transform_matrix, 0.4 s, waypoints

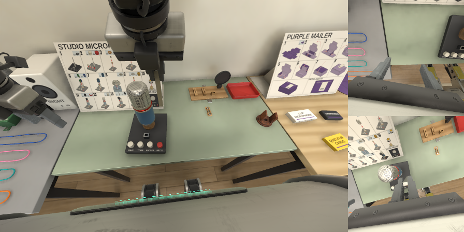R 354 8 305, 34 -3 -94, -9 -100 0, 11. L 330 340 191, 0 0 -100, -26 -97 0, 76. Base. Head -6 55. Camera 112 -8 476, 57 -6 -82, -10 -99 0
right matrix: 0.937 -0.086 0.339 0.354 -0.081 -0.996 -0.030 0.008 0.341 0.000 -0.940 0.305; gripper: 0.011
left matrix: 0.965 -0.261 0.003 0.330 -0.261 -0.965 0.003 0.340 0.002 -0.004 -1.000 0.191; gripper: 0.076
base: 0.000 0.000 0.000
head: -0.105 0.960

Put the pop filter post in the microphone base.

right matrix: 0.935 -0.103 0.340 0.332 -0.099 -0.995 -0.032 0.080 0.341 -0.004 -0.940 0.248; gripper: 0.000
left matrix: 0.965 -0.261 0.004 0.330 -0.261 -0.965 0.002 0.340 0.003 -0.003 -1.000 0.191
